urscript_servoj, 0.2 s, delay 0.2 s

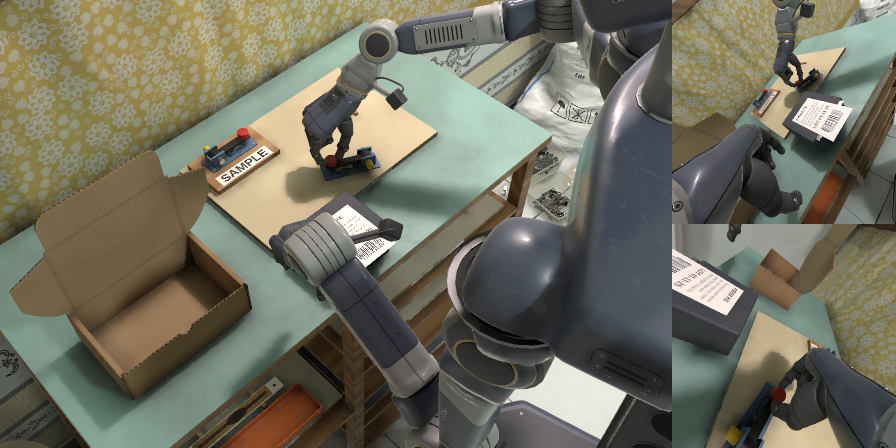R joints 48 70 -99 70 101 -47 -48, 557 -187 51, 0 -1 -100, 50 87 -1, 8, tips 16 30 124, 15 62 125, 7 45 63, -10 43 56, -22 41 51. L joints 0 9 -10 120 19 -96 -22, 405 89 126, -1 0 -100, -77 63 1, 38, tips 15 -10 124, 15 -84 125, 6 -43 74, -10 -40 66, -22 -39 60. Torso joints 586. Base. Camera -3 617 1056, 36 -52 -77, -84 -54 -3
servoj([0.8321, 1.2300, -1.7209, 1.2150, 1.7667, -0.8290, -0.8446]) # right
rq_move(233) # right
set_thumb([0.016, 0.030, 0.124]) # right
set_index([0.015, 0.062, 0.125]) # right
set_middle([0.007, 0.045, 0.063]) # right
set_ring([-0.010, 0.043, 0.056]) # right
set_little([-0.022, 0.041, 0.051]) # right
servoj([0.0082, 0.1653, -0.1691, 2.0971, 0.3344, -1.6758, -0.3821]) # left
rq_move(154) # left
set_thumb([0.015, -0.010, 0.124]) # left
set_index([0.015, -0.084, 0.125]) # left
set_middle([0.006, -0.043, 0.074]) # left
set_ring([-0.010, -0.040, 0.066]) # left
set_little([-0.022, -0.039, 0.060]) # left
set_torso([0.586])
set_base([0.000, 0.000, 0.0000])

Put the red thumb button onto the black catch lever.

servoj([0.8310, 1.2213, -1.7220, 1.2098, 1.7626, -0.8246, -0.8492]) # right
rq_move(255) # right
set_thumb([0.017, 0.041, 0.121]) # right
set_index([0.017, 0.053, 0.122]) # right
set_ring([-0.010, 0.043, 0.055]) # right
set_little([-0.021, 0.041, 0.051]) # right
rq_move(155) # left
set_thumb([0.014, -0.010, 0.124]) # left
set_index([0.016, -0.084, 0.125]) # left
set_little([-0.022, -0.040, 0.059]) # left
